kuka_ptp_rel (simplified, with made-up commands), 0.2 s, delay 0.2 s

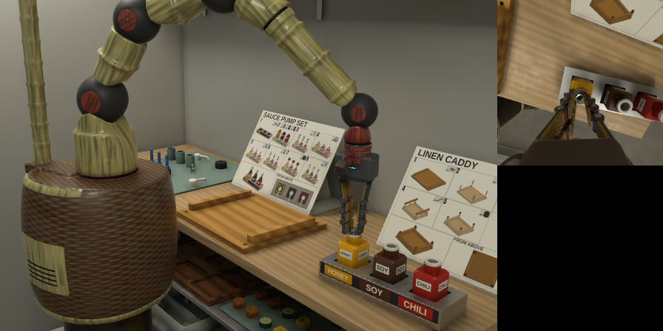R joints 70 28 33 74 1 44 -74, 259 -608 145, 1 0 -100, 6 -100 0, 17. Torso joints 342. Base. Camera -937 -1148 664, 78 56 -28, 58 -82 0

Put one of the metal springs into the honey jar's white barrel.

PTP_REL {A1 -0.01, A2 -0.04, A3 0.02, A4 0.04, A5 -0.02, A6 -0.05, A7 0.02}
GRIP(35.5)
